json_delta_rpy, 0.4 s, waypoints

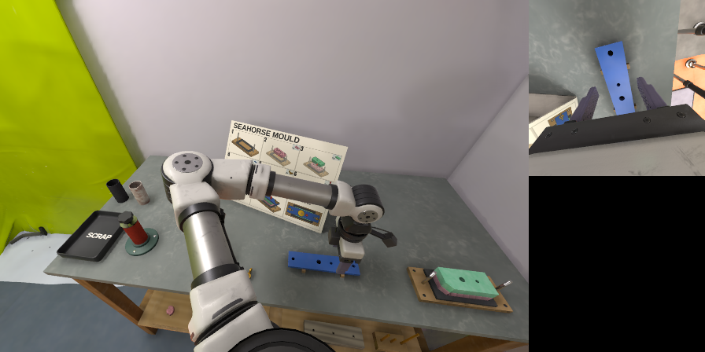R 587 -130 62, 0 0 -100, -100 -7 0, 69. Base. Camera 253 17 622, 74 15 -66, 20 -98 0

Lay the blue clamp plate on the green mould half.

{"arm": {"position": {"x": 1.7, "y": 32.5, "z": -8.2}, "rotation": {"roll": 0.2, "pitch": 0.0, "yaw": 0.0}}, "base": {"forward": 0.0, "left": 0.1, "turn_left": 0.0}}
